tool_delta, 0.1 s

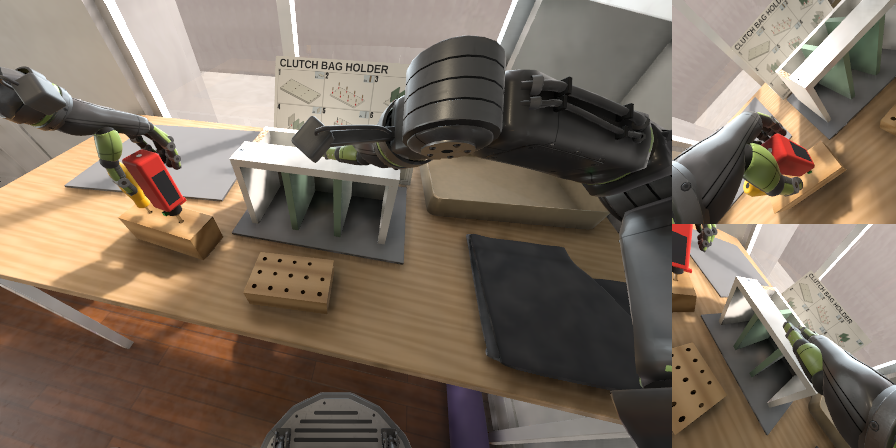R 32 256 306, -3 99 11, -30 -12 95, 29, tips 56 104 74, 27 143 97, 4 153 102, -18 145 97, -40 123 85. L -324 263 363, 1 100 -3, -43 -2 -90, 70, tips 15 -5 124, 21 -90 126, 4 -89 125, -12 -90 122, -27 -88 110. Base. Head 0 47. Camera 453, 0 73 68, 100 0 0

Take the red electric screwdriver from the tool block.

R500500500500500500499t500500500m500500500r500500500l500500500 L500500523500500500500t500500500i500500500m500500500r500500500l499497498 B500500500 E499500
